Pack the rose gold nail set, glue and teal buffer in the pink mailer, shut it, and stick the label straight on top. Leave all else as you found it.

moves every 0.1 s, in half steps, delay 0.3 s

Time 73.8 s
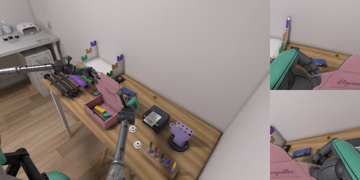C541 R495646398456558569584500554000t514539624i524550625m505553625r490541557l478541552e482616267 L447648438574558465456501410000t515460624i523447625m507447626r490459557l478459552e320622406

R475502496501540502500m501488494r499502499 L499504477499462498500
R474502498501538502500 L501504477497462499500t503480492i498507497m495516492
R475502502501538502500e464544531 L503504478497460499500
R476502504502540499500e464540537 L505504477497460499500
R476502504502540499500 L505506477497460499500
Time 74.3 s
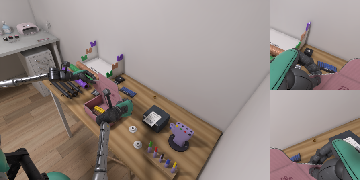C541 R492646396484557580598499521000t514540624i524551625m507554626r490543556l478542551e473631268 L445648435582557493490502401000t515459624i523447625m510446627r490457556l478459551e322637394

R474504504501540502500t505518493i497490495m496487492 L505508477499462498500e550530460
R470506504501534502500 L506510473500468500500
R464508506500522500500 L508512466500476500500
R460512507500512500500 L509514463499486498500
R460516507502508499500 L509518463499494498500
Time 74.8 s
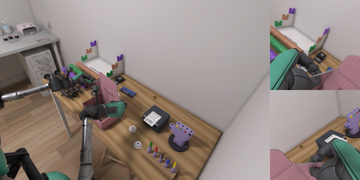C541 R487646395515555582598499483000t513541623i523551625m505555626r489543556l478542551e463640277 L445648430580555524527502404000t516460624i523447625m509448626r490457556l478459551e332646384

R465522501502504499500 L505524465500498500500
R470526493501500497500m501490495 L497530465502500499500
R472532486503498497500 L493538466501504497500
R476538485504496499500e494506477 L492540471501506497500
R479542488502494499500 L494542475501506497500e470502493
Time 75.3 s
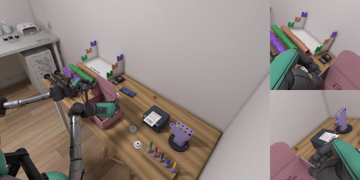C541 R479649394523552582597497475000t516539624i524554626m504551624r489543556l478542551e458644279 L444650424579552533537504407000t518461625i523445625m509446627r490457556l478459551e334649377

R482544489499494498500 L494544477501508497500t499478491i499509497m495517490
R484546491499494498500t500519492i497486495m500491495 L494546481500508500500
R486548490502494499500 L494548483500508500500i498511496
R489548491502494499500 L496546487502508499500
R491550492501494497500 L499548490502508499500
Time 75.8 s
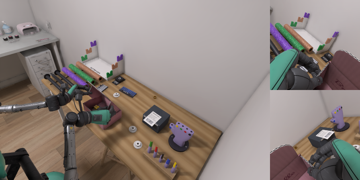C541 R475657389524547585597493476000t518538624i525555626m506552625r489543556l478542551e456645272 L440658418581547534535507407000t518461625i524444626m509446627r490457556l478459551e326650375

R492542496t499522491i495485493m499492496 L500542494500506500500
L503526495498504501500i498509497
hold
hold
R502498506495496504500 L509496501
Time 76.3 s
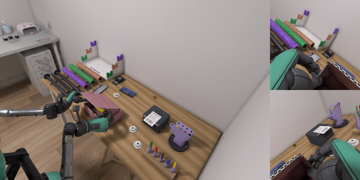C541 R474664387525543587597491477002t517537624i526555626m507552625r489543556l478542551e454646269 L438666417583544533533509406001t516461625i524445625m509446627r490457556l478459551e322650372

R503484509494496506500e517492507 L512484504494504506500
R506476513494496506500i494484493m498493496e518490511 L515476506
R506476513494494506500t498517494i496487495m499495498 L513476506493504504500t500483494i499506498m496513493
R501484510t499505499i499496499m500498500 L509484503t499494498i500502499m498504498
R497494505t500499500i502500500m501501500 L506494498497502503500t499501500i500499500m501499500
